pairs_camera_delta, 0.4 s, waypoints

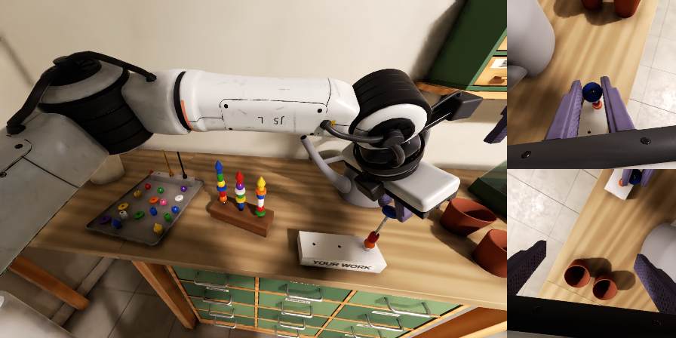R 418 -16 223, 0 82 57, -24 -56 80, 128. L 279 77 334, 58 52 63, 34 55 -77, 28. Base. Head 6 35. Camera 442, 0 -82 -57

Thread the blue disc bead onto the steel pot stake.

R: position x=+0 y=+0 z=+0 | L: position x=+0 y=+35 z=+24 rotation rx=-0.1 ry=+0.0 rz=+0.0 grip=-28 | base forward=+0 left=+0 turn_left=+0.0
